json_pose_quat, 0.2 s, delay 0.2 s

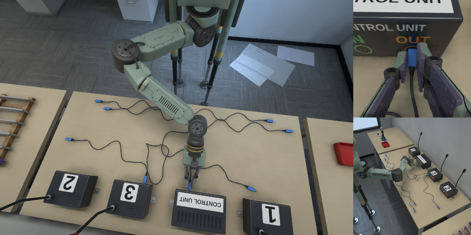R 864 34 801, 78 1 -62, 1 -100 0, 13. Base. Camera 867 -8 1495, -37 -7 -93, -13 99 -2
{"arm": {"position": [0.864, 0.034, 0.801], "rotation": [0.001, -0.901, -0.003, -0.435], "gripper": 0.013}, "base": [0.000, 0.000, 0.000]}

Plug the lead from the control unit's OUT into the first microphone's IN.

{"arm": {"position": [0.862, 0.034, 0.802], "rotation": [0.001, -0.901, -0.002, -0.434], "gripper": 0.027}}
